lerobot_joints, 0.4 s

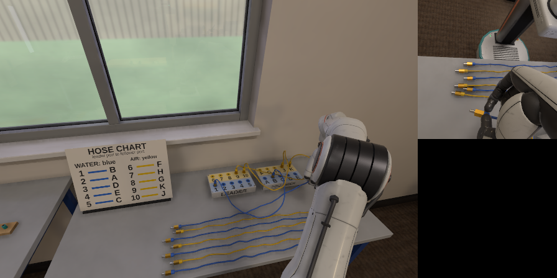R joints 41 35 76 -33 92 149, 519 -452 144, 35 -33 -88, -74 48 -47, 0, tips 24 51 156, 26 78 158, 10 64 89, -14 61 79, -31 59 72. Torso joints 469. Base. Camera 29 139 775, 82 -15 -56, -18 -98 0
{"j1.pos": 40.8, "j2.pos": 35.1, "j3.pos": 75.7, "j4.pos": -32.6, "j5.pos": 92.4, "j6.pos": 148.7, "grip.pos": 0, "thumb_x.pos": 23.9, "thumb_y.pos": 51.0, "thumb_z.pos": 156.1, "index_x.pos": 25.9, "index_y.pos": 77.8, "index_z.pos": 158.0, "middle_x.pos": 9.5, "middle_y.pos": 64.5, "middle_z.pos": 88.6, "ring_x.pos": -14.1, "ring_y.pos": 60.8, "ring_z.pos": 79.3, "little_x.pos": -31.0, "little_y.pos": 59.4, "little_z.pos": 72.3, "t1.pos": 468.6, "forward.pos": 0.0, "left.pos": 0.0, "turn_left.pos": 0.0}

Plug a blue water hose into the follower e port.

{"j1.pos": 46.0, "j2.pos": 29.9, "j3.pos": 80.5, "j4.pos": -14.9, "j5.pos": 84.2, "j6.pos": 149.2, "grip.pos": 0, "thumb_x.pos": 28.0, "thumb_y.pos": 74.9, "thumb_z.pos": 143.0, "index_x.pos": 31.0, "index_y.pos": 56.3, "index_z.pos": 143.6, "middle_x.pos": 9.5, "middle_y.pos": 63.9, "middle_z.pos": 89.3, "ring_x.pos": -14.2, "ring_y.pos": 60.8, "ring_z.pos": 79.5, "little_x.pos": -30.2, "little_y.pos": 58.8, "little_z.pos": 72.9, "t1.pos": 468.6, "forward.pos": 0.0, "left.pos": 0.0, "turn_left.pos": 0.0}
